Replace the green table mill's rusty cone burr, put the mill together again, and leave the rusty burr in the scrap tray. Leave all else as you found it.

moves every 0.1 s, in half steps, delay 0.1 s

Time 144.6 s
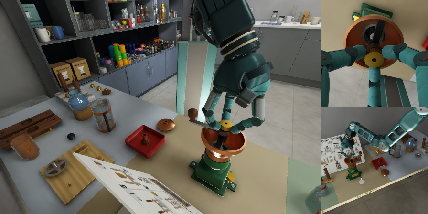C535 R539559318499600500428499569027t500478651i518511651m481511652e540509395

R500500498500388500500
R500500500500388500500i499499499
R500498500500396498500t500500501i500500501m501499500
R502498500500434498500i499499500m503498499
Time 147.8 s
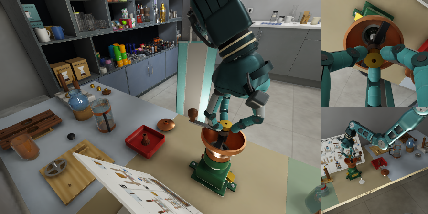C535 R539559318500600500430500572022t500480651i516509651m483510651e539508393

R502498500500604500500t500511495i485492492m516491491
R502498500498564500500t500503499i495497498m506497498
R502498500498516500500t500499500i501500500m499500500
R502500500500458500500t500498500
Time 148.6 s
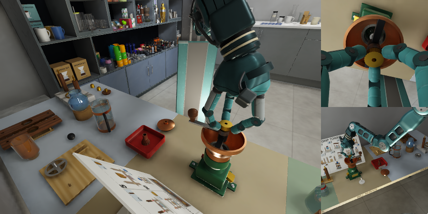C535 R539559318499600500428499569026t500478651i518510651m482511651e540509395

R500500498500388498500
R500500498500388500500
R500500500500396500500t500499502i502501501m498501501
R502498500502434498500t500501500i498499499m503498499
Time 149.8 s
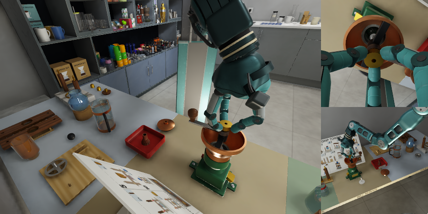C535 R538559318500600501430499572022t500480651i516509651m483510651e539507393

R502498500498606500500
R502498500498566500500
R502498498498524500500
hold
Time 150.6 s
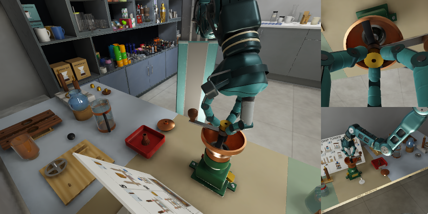C535 R539559318501600500483500599022t500480651i516509651m483510651e544513400

R502500500500412502500t500499500
R500500500500392500500t500499500m499500500
R500500498500388498500i499500500
R500500498500388498500
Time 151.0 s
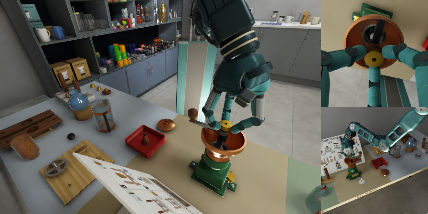C535 R539559318499600500428500569026t500478651i518510652m482511652e540510395

R500500498500388500500i499499499
R500500498500388500500i498499499
R502498500500396500500t500497502i501501501m501499501
R502498500500434500500t500501500i496498499m504497498
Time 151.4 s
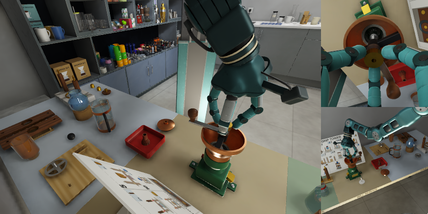C535 R539559317500600500400500493026t500478651i518510651m481511652e536497383

R500500500502482500500t500509497i487493494m514492493
R498500500500542500500t500517492i479488487m522487487
R498500500500590500500t500515492i478487486m523487486
R500498500500610500500t500514493i479488487
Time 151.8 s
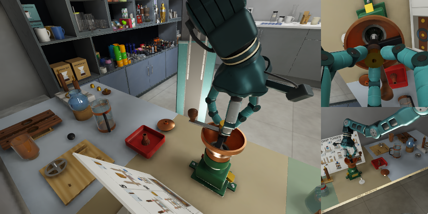C535 R539559317500600500400500496022t500480651i516509651m483510651e535493379

R500498500500614500500
R500498502498612500500
R500498502498612500500
R500498500500612500500
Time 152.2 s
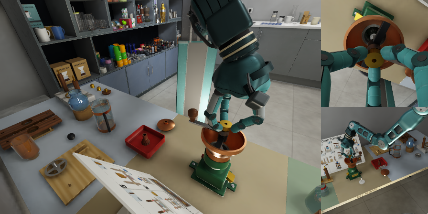C535 R539559318500600500430500572022t500480650i516509651m483510651e539508393

R502498500500606500500t500510495i484491491m517491491
R502498500498566500500t500503499i494497498m506497498
R500498500498516500500t500499500i501500500m499500500
R500498500500458500500t500499500
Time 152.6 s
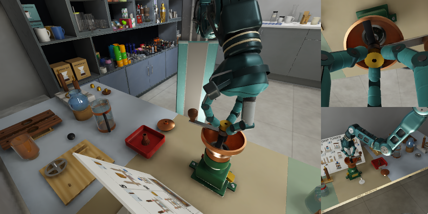C535 R539559318500600500483500599023t500480651i517510652m483510652e544513399

R500500500502412500500
R500502500500390500500
R500500500500388500500
R500500500500388500500
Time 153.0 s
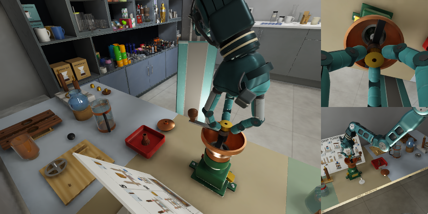C535 R539559318500600500428500569026t500478651i518510651m482511652e540509395

R500500498500388498500
R500500498500388498500
R500498500500396500500t500497501i501500500
R502498500500434500500t500504499i492495497m509495496
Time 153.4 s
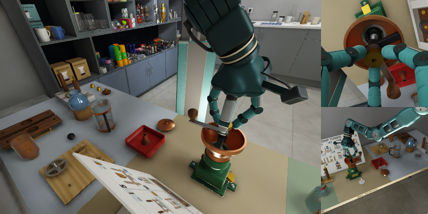C535 R539559318500600500400500494026t500478651i518510651m482511652e535497383

R500500500500482500500t500512495i483490491m517490491
R500500500500542500500t500517492i478487487m523487486
R500500500500588500500t500512495i482490490m519489489
R500500500500608500500
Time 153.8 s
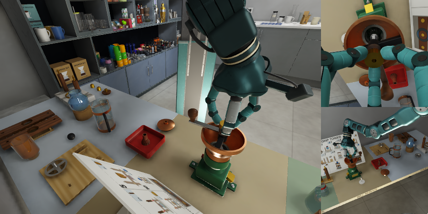C535 R539559317500600500400500497022t500480650i516509651m483510651e535494379

R500500500500612500500t500512494i481489489m520489488
R500500500500614500500t500514493i480488488m522488487
R500500502500614500500
R500500502498614500500
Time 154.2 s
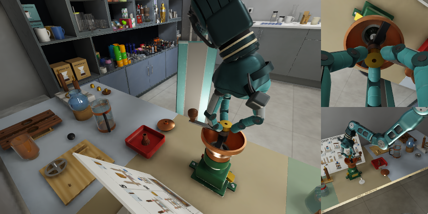C535 R539559318500600501430499572022t500481650i516509651m483510651e539507393

R500498500498604500500t500510495i484491491m517490491
R502498500498564500500t500503499i494497498m506497498
R502498500500516500500t500499500i501500500m499500500
R500500500502458500500t500499500
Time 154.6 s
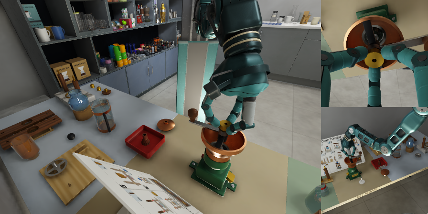C535 R539559318500600500483500598023t500480651i517510651m483510652e544513400

R500500500502412500500
R500500500500392500500
R500500500500388498500
R500500500500386498500
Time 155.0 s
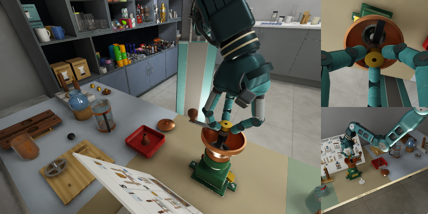C535 R539559318499600500428499570026t500478651i518510651m482511652e540509395

R500500498500386498500
R500500498500388500500
R500500498500396500500t500497502i501501501m499501501
R500498500500436500500t500504499i493496497m508496497
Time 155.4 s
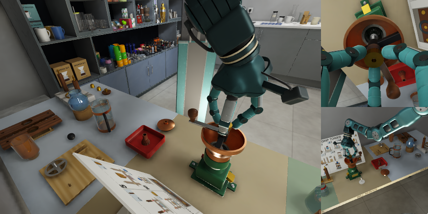C535 R539559317500600500400500493026t500478651i518510651m481511652e536497382

R500498502500482500500t500511495i484491492m517490491
R500500500500540500500t500517492i478487487m523487486
R500500500500584500500t500510496i486492493m515491492
R500498502500606500500
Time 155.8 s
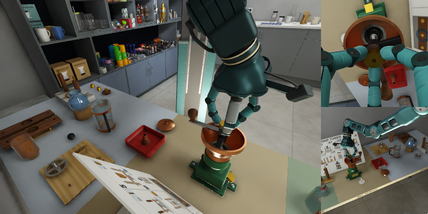C535 R539559317500600500400500495022t500480651i516509651m483510651e535493379

R500500502500612500500t500510495i486492492m516491491
R502500502498614500500t500513494i483490490m519489489
R502500502498614500500t500514493i481489488m521488487
R502500500500612500500t500514493i480489488
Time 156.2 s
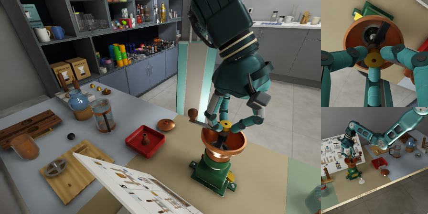C535 R539559318499600500429499570022t500480651i516509651m483510651e539507393

R502498500500606500500t500512494i484491490m517490490
R502498500498570500500t500504498i494496497m507496497
R502498500498522500500t500499500i501500500m499500500
R502498500500462500500t500498500
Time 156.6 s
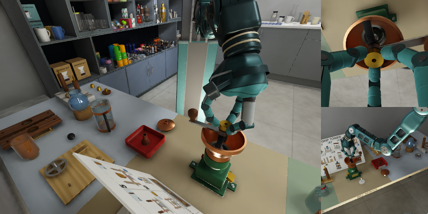C535 R539559318500600500483500599023t500480651i517510651m483510651e544513400

R500500500502416500500t500499500
R498502500500394500500
R500500498500388500500
R500500498500386500500t500501500
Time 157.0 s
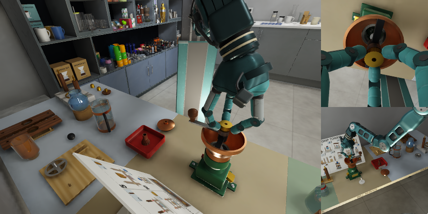C535 R539559318500600500429500571026t500478651i518510651m482510651e540510396

R500500498500388500500
R500500498500388500500
R500498498500392500500t500497501i501500501m499501501
R502498500500430498500t500504499i493496497m507496497
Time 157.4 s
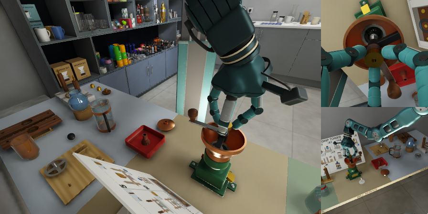C535 R539559317499600500400499495026t500478651i518510651m482511651e536498383

R502500502500478498500t500512496i484491492m516491492
R498502500500534500500t500518492i478487487m523487486
R498500500500582500500t500515493
R500500502500606500500i481489488
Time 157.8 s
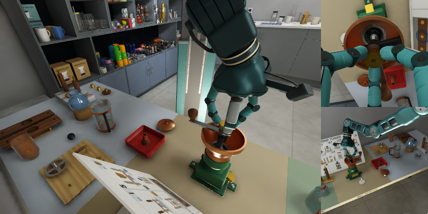C535 R539559317500600500400500493022t500480651i515509651m483510651e535493379

R500500502500612500500
R500500502500612500500
R502500502500612500500
R502500502500612500500
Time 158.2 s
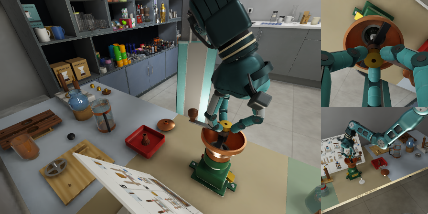C535 R538559318500600501427500568022t500480651i515509651m483510651e538507392

R502498502498610500500
R502498500498576502500
R502498498498532502500
hold
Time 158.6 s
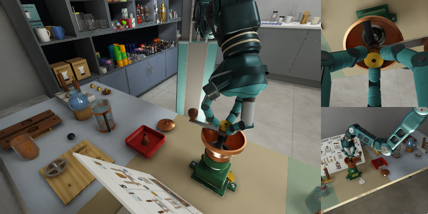C535 R539559318500600500483500599022t500480651i516509651m483510651e543513400

R502498498
Rt500512494i483491490m518489490
Rt500505498i493496497m508495497
R502498500500496500500t500499500i500500501m499500500
R502500500502462500500i501500500
R500500500502418500500t500499500
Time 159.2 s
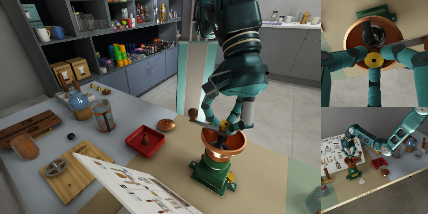C535 R539559318500600500483500599024t500480651i517510651m482510652e544513400

R500502500500394500500
R500500498500388500500
R500500498500388500500
R500500498500386498500i498499499
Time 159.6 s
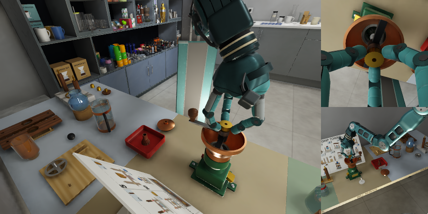C535 R539559318499600501424499565026t500478651i518510652m482511651e539508393

R500500500500388498500
R500498498500390500500t500498501i501501501m498501501
R500498500500424500500t500504499i494496498m506497498
Rt500512495i485491492m515491492
